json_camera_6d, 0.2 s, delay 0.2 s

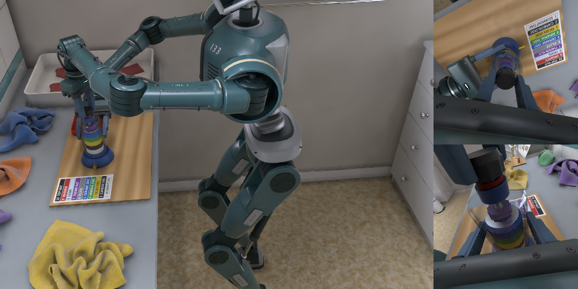R -399 -32 1488, 9 85 -52, -100 7 -6, 70. L -399 -107 1427, 3 78 62, -51 55 -66, 34. Base. Camera 1003, -2 -78 -62
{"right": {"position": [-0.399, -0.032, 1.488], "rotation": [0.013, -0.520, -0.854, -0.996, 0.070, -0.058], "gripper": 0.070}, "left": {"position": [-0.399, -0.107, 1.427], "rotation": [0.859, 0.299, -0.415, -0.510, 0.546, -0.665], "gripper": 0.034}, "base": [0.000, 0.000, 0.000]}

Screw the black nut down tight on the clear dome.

{"right": {"position": [-0.399, -0.031, 1.489], "rotation": [0.015, -0.519, -0.855, -0.996, 0.069, -0.059], "gripper": 0.063}, "left": {"position": [-0.400, -0.107, 1.427], "rotation": [0.991, 0.064, -0.115, -0.130, 0.614, -0.779], "gripper": 0.045}, "base": [0.000, 0.000, 0.000]}
